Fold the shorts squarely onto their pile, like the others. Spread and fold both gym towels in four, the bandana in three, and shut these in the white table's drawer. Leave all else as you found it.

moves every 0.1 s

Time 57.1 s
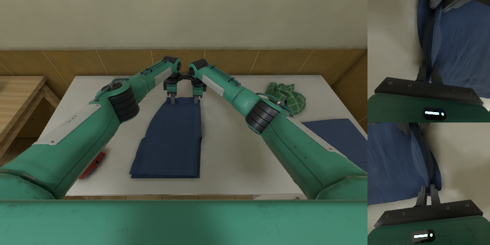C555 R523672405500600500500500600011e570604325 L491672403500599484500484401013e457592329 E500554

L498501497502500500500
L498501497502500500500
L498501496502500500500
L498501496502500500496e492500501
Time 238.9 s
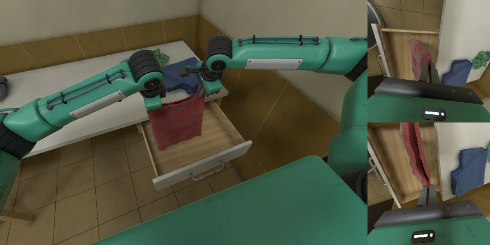C552 R523614372487594531463466586004e621555337 L478614354490594533474465590005e401582299 E480552

R500511499e499514501 L499510499e501514501
Re498509501 L499504499e500508501
hold
R499498498
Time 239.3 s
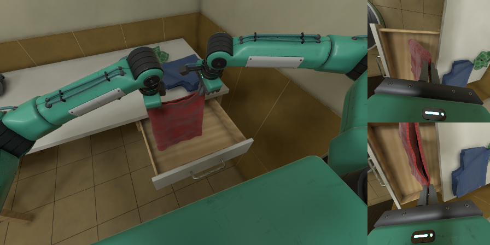C552 R523612373487594531463466586004e621555337 L478612354490594533474465590005e401582299 E480552

hold
hold
hold
hold
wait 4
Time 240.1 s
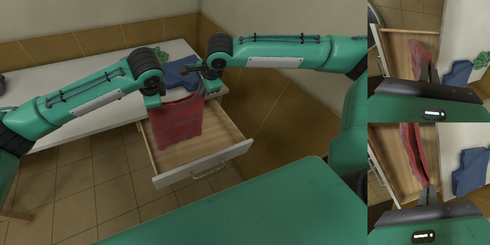C552 R522612372487594531463466586004e621555337 L478612354490594533474465590005e401582299 E480552

R500501498 L500501498
R501503497 L501503497
R503506496 L503506496499500500500
R504508496499500499500 L504509495
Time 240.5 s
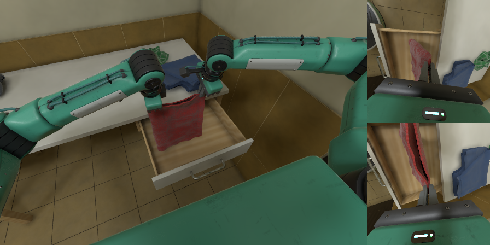C552 R523614372487594531463466586004e622556337 L479614353490594532474466590005e401583299 E480552

R505512496 L505512495499500499500
R505515495499500499500 L506515496499500499500
R505517496498500500500 L506517497498500499500
R505517497498500500500 L505518497498500499500
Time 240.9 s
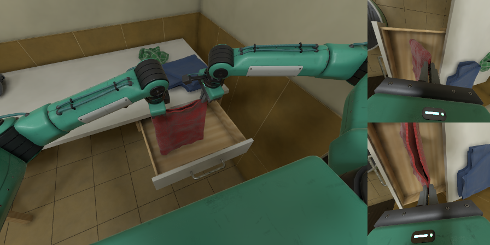C552 R526621371488595529463469587004e623558336 L482620352491595530474469591005e403588299 E480552

R503516499498500499500 L503516499498500499500
R501515502498500499500 L501516502498500499500
R499514505498500499500 L499515505498500499500e501504500
R497514507e492502506 L497514507498500499500
